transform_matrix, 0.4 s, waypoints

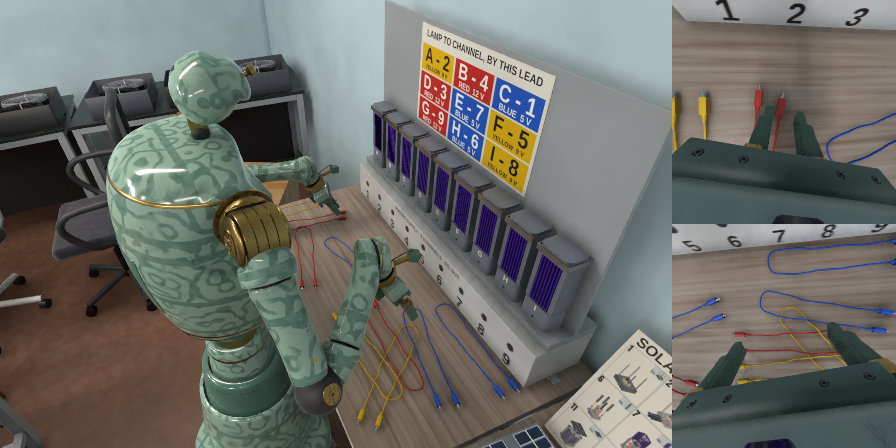R 360 -273 152, 37 1 -93, 0 -100 -1, 110. L 501 253 55, 45 -20 -87, -40 -91 1, 28. Base. Camera -108 -829 981, 38 68 -63, 85 -53 -6
right matrix: 0.927 0.005 0.374 0.360 0.002 -1.000 0.008 -0.273 0.374 -0.007 -0.927 0.152; gripper: 0.110
left matrix: 0.797 -0.405 0.448 0.501 -0.349 -0.914 -0.204 0.253 0.492 0.006 -0.870 0.055; gripper: 0.028
base: 0.000 0.000 0.000

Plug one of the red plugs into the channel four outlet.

left matrix: 0.792 -0.407 0.454 0.507 -0.351 -0.913 -0.207 0.251 0.499 0.004 -0.866 0.043
base: 0.000 -0.001 0.001
